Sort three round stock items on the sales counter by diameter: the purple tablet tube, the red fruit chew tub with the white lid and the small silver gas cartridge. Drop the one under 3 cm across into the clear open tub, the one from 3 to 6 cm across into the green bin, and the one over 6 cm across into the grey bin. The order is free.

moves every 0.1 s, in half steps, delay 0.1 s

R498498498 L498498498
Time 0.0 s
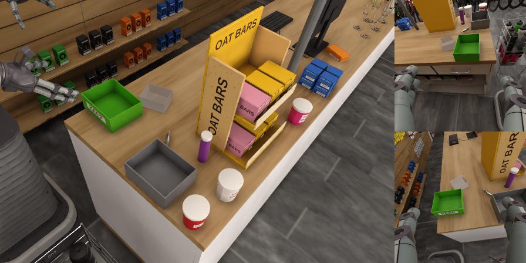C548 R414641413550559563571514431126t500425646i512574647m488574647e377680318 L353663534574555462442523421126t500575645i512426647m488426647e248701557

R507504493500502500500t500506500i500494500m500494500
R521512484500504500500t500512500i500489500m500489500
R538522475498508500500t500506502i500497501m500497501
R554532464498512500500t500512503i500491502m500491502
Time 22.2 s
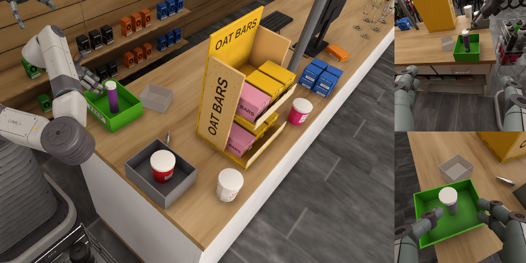C548 R426688464559575530553491416051t500466645i512533647m488534646e429653361 L353662534574555462442523421126t500575645i512426647m488426647e248701557

R562494440480472504500t500503500i500496500m500496500
R571502442480472504500t500504500m500497500
R579510445481472506500t500501501i500499501m500499501
R584514448481472506500t500503500i500498500m500498500
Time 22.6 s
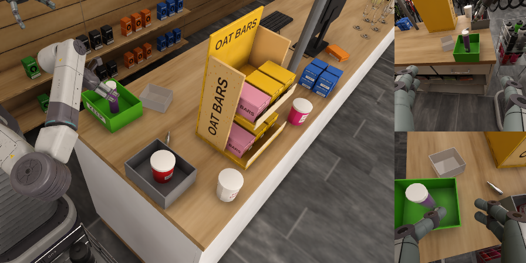C548 R441689451550581530570483431044t500470645i512530647m488530646e417661342 L353663534574555462442523421126t500575645i512426647m488426647e248701557

R587518452480472504500t500499500i500499500m500499500
R589520455482472503500t500499500
R586522460482474503500e495508493
R585526462482476503500e504506501
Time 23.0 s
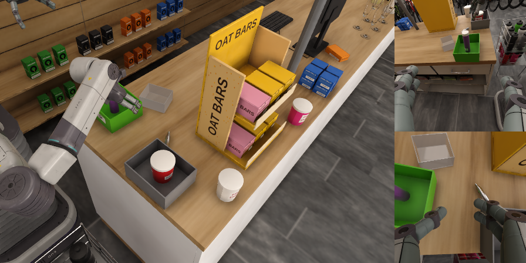C548 R461694441541587528583477449043t500469645i512529647m488530646e412663337 L353663533574555462442523421126t500575645i512426647m488426647e248701557

R583532467482476503500e509500506
R584538470482474501500e515494516
R569542479484476501500
R557546488486480503500
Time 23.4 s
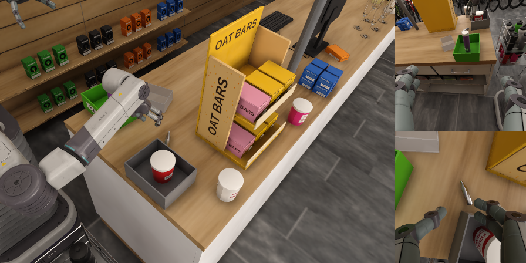C548 R479703435534591523591474469043t500469645i512529647m488530646e415663339 L353663533574555462442523421126t500575645i512426647m488426647e248701557

R538540497490486502500
R518530501494490501500
R504512501
hold
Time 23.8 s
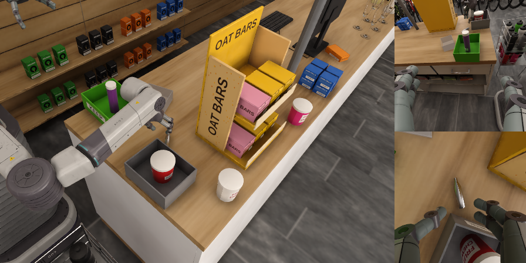C548 R485710434530593521594474477043t500469645i512529647m488530646e417662342 L353663534574555462442523421126t500575645i512426647m488426647e248701557

R496496501
hold
hold
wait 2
R494494501
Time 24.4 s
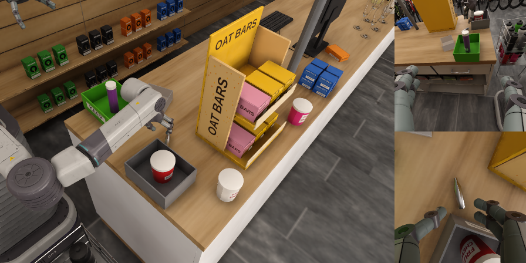C548 R485710435531593521594474477043t500469645i512529647m488530646e417662342 L353663534574555462442523421126t500575645i512426647m488426647e248701557

hold
hold
hold
R504516501500498500500t500504500i500496500m500496500
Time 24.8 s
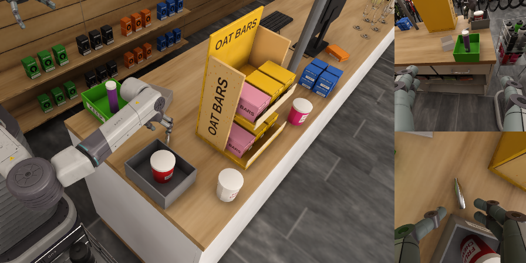C548 R484710435531593521594474477043t500469645i512529647m488530646e417662342 L353663533574555462442523421126t500575645i512426647m488426647e248701557

R511536504500496498500i500497500m500498500
R516554509500494498500t500502500i500498500
R518564511500492500500t500502500i500499500m500499500
R518560507t500506498i500495499m500495499
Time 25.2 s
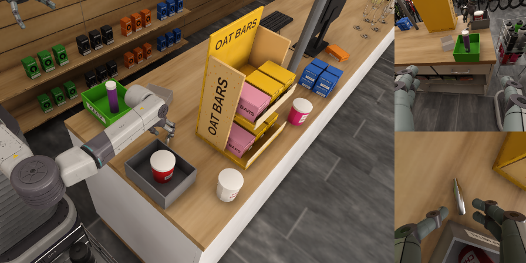C548 R488722437530593522595474481038t500472645i512527647m488527646e419662345 L353663533574555462442523421126t500575645i512426647m488426647e248701557

R513550506t500501500i500499500m500499500
R507532505t500505499i500496499m500496500
R503518504t500498501i500501501m500500501
hold
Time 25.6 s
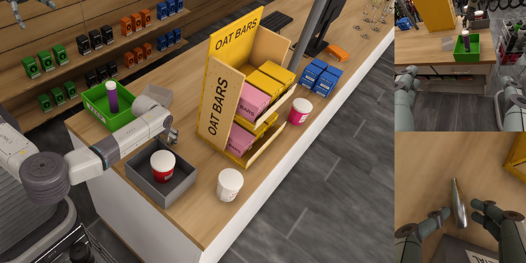C548 R490730438530593522595474482031t500476645i512524646m488524646e421662347 L353663533574555462442523421126t500575645i512426647m488426647e248701557

R498498500
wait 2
Rt500505500i500494500m500494500
Rt500511500m500489500
Rt500510500i500494500m500495500
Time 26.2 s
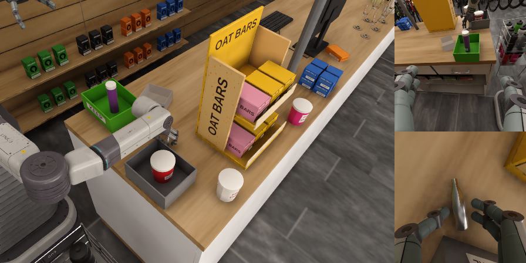C548 R491731438530593522595474482030t500476645i512523647m488523647e421662347 L353663533574555462442523421126t500575645i512426647m488426647e248701557

Rt500505500i500494500m500494500
Ri500498499m500498499
Rt500504498i500496498m500494498
Rt500508496i500494497m500492497
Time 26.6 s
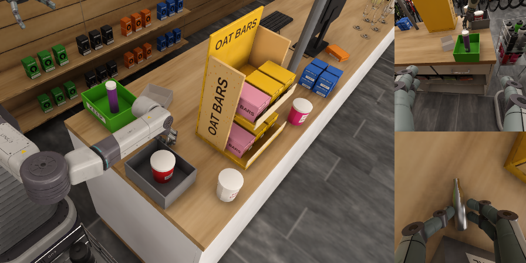C548 R491731438530593522595474482019t500482646i512518647m488518647e421662347 L353663533574555462442523421126t500575645i512426647m488426647e248701557

Rt500511495i500493497m500491497
Rt500510496
hold
hold
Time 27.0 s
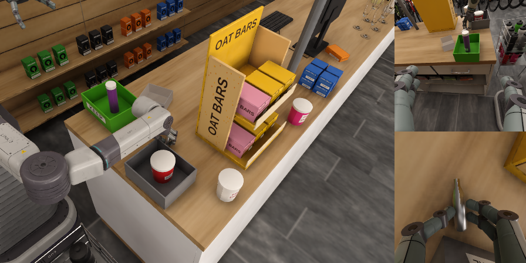C548 R491731438530593522595474482016t500484645i512517646m488517646e421662347 L353663533574555462442523421126t500575645i512426647m488426647e248701557

R496480503
R494462509
R491446526498498500500
R486438545496496503500
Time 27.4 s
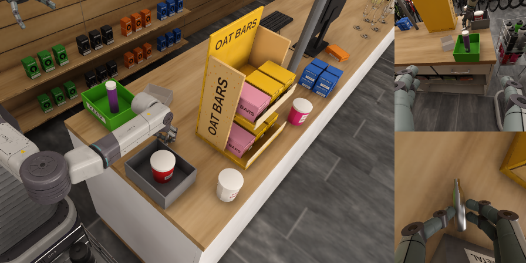C548 R490724440529593522595474483016t500484645i512517646m488517646e422662348 L353662533574555462442523421126t500575645i512426647m488426647e248701557

R479440565493492505500
R476444580487488508500e546474575
R476450590486484511500e548470595
R476456590484484513500
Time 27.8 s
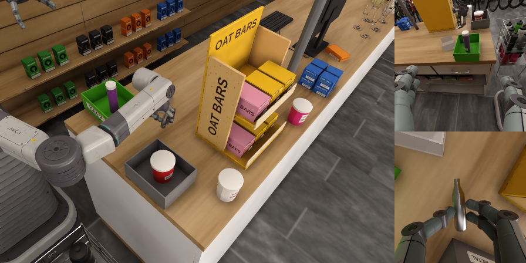C548 R486713457522596517597479493016t500484645i512517646m488517646e430657362 L353663534574555462442523421126t500575645i512426647m488426647e248701557

R472468592482482515500
R474474592482480515500
R472482594482480513500
R473490596484482513500
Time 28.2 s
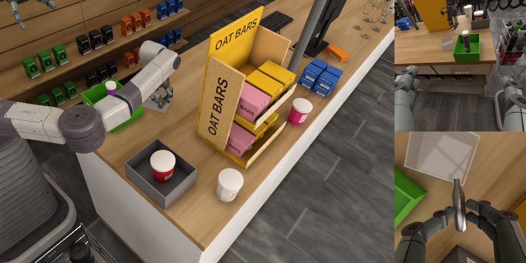C548 R480708477509599505599491509016t500484645i512517646m488517646e437653387 L353663533574555462442523421126t500575645i512426647m488426647e248701557

R475498588488486510500
R479504573489490508500
R483508552493492505500
R488508535496494503500
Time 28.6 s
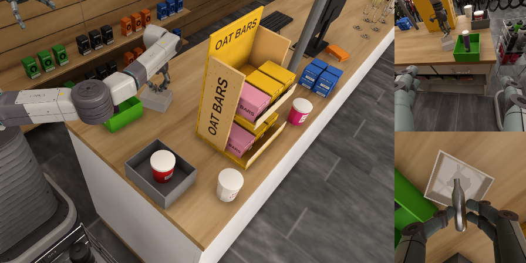C548 R476709494501600497598499518016t500484645i512517646m488517646e437653408 L353663534574555462442523421126t500575645i512426647m488426647e248701557

R495504515
hold
hold
R498498498
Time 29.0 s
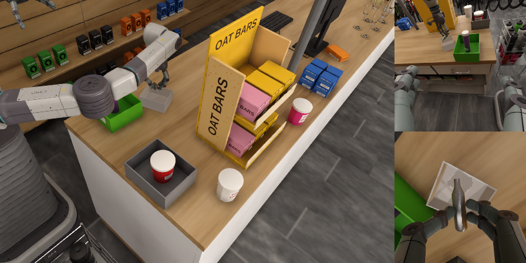C548 R475710496501600497598500519016t500484645i512517646m488517646e437653411 L353663534574555462442523421126t500575645i512426647m488426647e248701557

hold
R498498498
hold
R499498496
hold
